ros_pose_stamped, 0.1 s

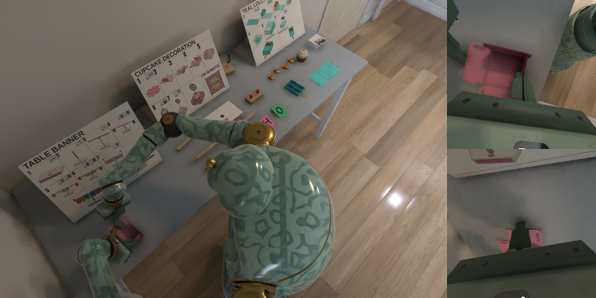R 626 -27 14, 20 28 -94, -53 -78 -34, 0. L 532 62 27, -23 -35 -91, -83 56 0, 1. Base. Camera 179 264 1096, 4 -51 -86, -100 -9 0
right_pose: {position: {x: 0.6263, y: -0.0266, z: 0.0145}, orientation: {x: -0.941, y: 0.290, z: -0.053, w: 0.165}}
right_gripper: {position: 0.0000}
left_pose: {position: {x: 0.5322, y: 0.0624, z: 0.0274}, orientation: {x: 0.457, y: -0.863, z: 0.103, w: 0.190}}
left_gripper: {position: 0.0012}
base: {forward: 0.0000, left: 0.0000, turn_left: 0.000}

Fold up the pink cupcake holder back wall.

right_pose: {position: {x: 0.6219, y: -0.0233, z: 0.0133}, orientation: {x: -0.942, y: 0.289, z: -0.047, w: 0.166}}
left_pose: {position: {x: 0.5323, y: 0.0621, z: 0.0258}, orientation: {x: 0.457, y: -0.863, z: 0.103, w: 0.189}}
left_gripper: {position: 0.0000}
base: {forward: 0.0000, left: 0.0001, turn_left: 0.000}
